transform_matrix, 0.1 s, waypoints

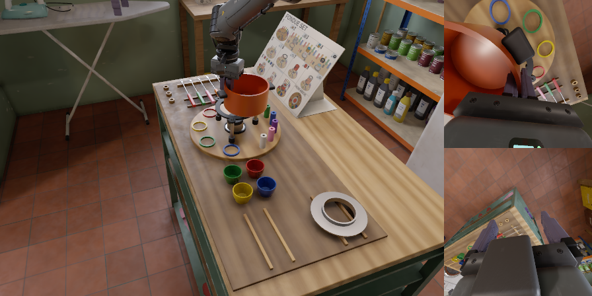R 554 -106 318, 0 0 -100, 0 -100 0, 94. L 117 287 172, 1 0 -100, 92 -39 1, 9. Base. Camera 95 1215 735, 3 -76 -65, -100 -4 0
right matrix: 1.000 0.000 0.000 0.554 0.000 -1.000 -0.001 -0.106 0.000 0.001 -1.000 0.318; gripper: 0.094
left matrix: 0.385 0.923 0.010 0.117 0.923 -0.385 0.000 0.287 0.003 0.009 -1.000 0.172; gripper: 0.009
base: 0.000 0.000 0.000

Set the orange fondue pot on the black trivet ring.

right matrix: 1.000 -0.001 0.000 0.554 -0.001 -1.000 0.000 -0.106 0.000 0.000 -1.000 0.318
left matrix: 0.394 0.919 -0.007 0.149 0.919 -0.394 -0.001 0.256 -0.004 -0.006 -1.000 0.175; gripper: 0.000
